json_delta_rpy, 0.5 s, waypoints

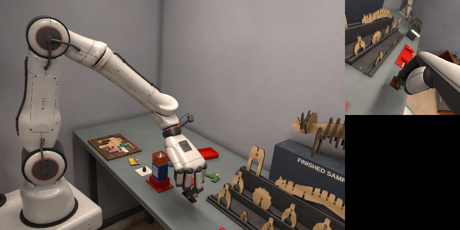R 415 -277 92, 1 0 -100, -17 -98 0, 1, tips 21 55 177, 34 75 179, 9 79 178, -14 59 87, -30 57 79. Base. Camera -255 -775 665, 70 62 -34, 67 -74 5

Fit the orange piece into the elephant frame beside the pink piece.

{"arm": {"position": {"x": 141.6, "y": 118.2, "z": -22.1}, "rotation": {"roll": 0.7, "pitch": -0.5, "yaw": 21.8}, "grip": 0.00, "thumb": {"thumb_x": 0.3, "thumb_y": 3.5, "thumb_z": -1.0}, "index": {"index_x": -0.6, "index_y": -2.0, "index_z": -0.7}, "middle": {"middle_x": -0.1, "middle_y": -0.9, "middle_z": -0.2}, "ring": {"ring_x": -0.1, "ring_y": 0.1, "ring_z": -0.4}, "little": {"little_x": 1.1, "little_y": -0.1, "little_z": 0.4}}}
